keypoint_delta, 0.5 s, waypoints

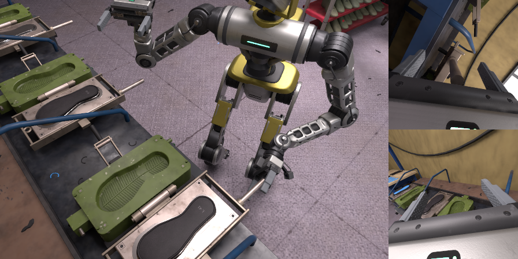R -211 427 728, -21 7 -98, -98 -2 21, 110. L 195 818 416, -51 11 -85, 23 -94 -26, 110. Camera 876, 0 77 64, 100 0 0

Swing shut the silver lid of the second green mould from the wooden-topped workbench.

R500500500448499511552501489 L498494502491538510509462490
